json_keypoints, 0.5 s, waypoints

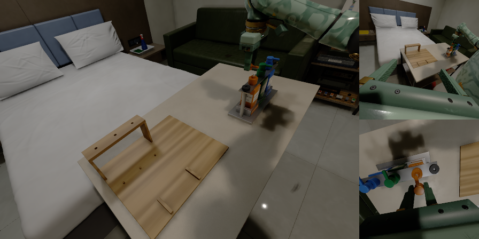R 52 -674 219, 0 0 -100, 76 65 0, 24. L 395 108 425, 14 -93 -35, -99 -13 -6, 110. Base. Camera 350 -117 509, -1 -74 -67, -99 12 -12
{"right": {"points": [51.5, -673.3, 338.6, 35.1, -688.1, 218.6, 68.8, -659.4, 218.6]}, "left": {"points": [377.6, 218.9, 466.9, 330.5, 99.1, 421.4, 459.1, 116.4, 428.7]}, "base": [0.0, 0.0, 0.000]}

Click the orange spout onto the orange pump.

{"right": {"points": [43.6, -664.8, 334.3, 35.8, -671.0, 214.3, 51.0, -658.0, 214.3]}, "left": {"points": [377.5, 218.9, 466.9, 330.4, 99.1, 421.4, 459.1, 116.4, 428.7]}, "base": [0.0, 0.1, 0.000]}
